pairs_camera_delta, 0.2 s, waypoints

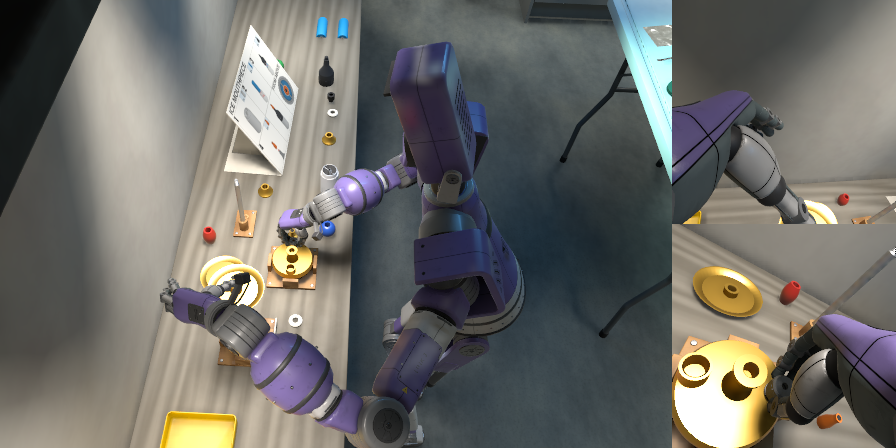R -123 50 1757, -1 60 80, -94 -28 20, 19, tips 15 27 124, 24 61 126, 7 61 125, -10 43 56. L -265 119 1206, -3 -24 97, 100 -1 3, 96, tips 15 12 123, 21 -106 124, 4 -106 125, -13 -107 122. Base. Camera 1522, 2 -59 -81

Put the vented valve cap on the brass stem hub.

R: position x=+1 y=+1 z=+1 rotation rx=+0.3 ry=+15.7 rz=+21.5 grip=-15 thumb thumb_x=+1 thumb_y=+15 thumb_z=-4 index index_x=-1 index_y=-9 index_z=-3 middle middle_x=+0 middle_y=-7 middle_z=-3 ring ring_x=+0 ring_y=+0 ring_z=+0 | L: position x=+0 y=+0 z=+0 | base forward=+0 left=+0 turn_left=+0.0
